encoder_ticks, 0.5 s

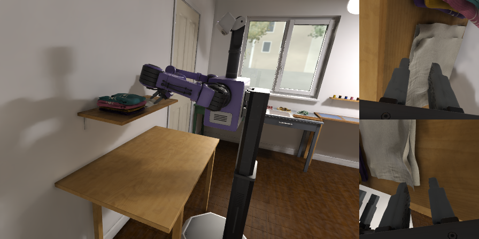R joints 93 52 96 90 95 85 6, 567 -150 393, 8 62 -78, 10 -78 -62, 29. L joints 107 28 82 122 -90 -108 43, 503 35 385, 74 6 -67, 67 2 74, 29. Torso joints 835. Base. Camera -125 1087 638, 37 -88 -29, -91 -41 7
3105,2643,3144,3067,3133,3010,2122,29,3262,2368,2980,3431,1023,814,2534,29,835,0,0,2048

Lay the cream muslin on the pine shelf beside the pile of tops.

3136,2649,3147,3057,3136,3052,2108,29,3303,2364,3004,3429,1114,801,2528,29,835,0,0,2048
